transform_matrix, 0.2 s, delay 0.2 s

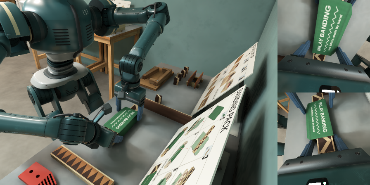R 469 -112 17, -13 71 -69, 98 19 1, 64. L 444 3 38, -1 0 -100, -98 -18 1, 87. Base. Camera 824 -413 500, -53 65 -54, 75 66 6
right matrix: -0.140 0.982 -0.130 0.469 0.680 0.191 0.708 -0.112 0.720 0.011 -0.694 0.017; gripper: 0.064
left matrix: 0.185 -0.983 -0.007 0.444 -0.983 -0.185 -0.004 0.003 0.002 0.007 -1.000 0.038; gripper: 0.087
base: 0.000 0.000 0.000

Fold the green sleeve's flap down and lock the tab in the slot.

right matrix: -0.139 0.982 -0.131 0.469 0.681 0.191 0.707 -0.112 0.719 0.010 -0.695 0.016; gripper: 0.063
left matrix: 0.185 -0.983 0.002 0.445 -0.983 -0.185 -0.007 0.004 0.007 0.000 -1.000 0.031; gripper: 0.079
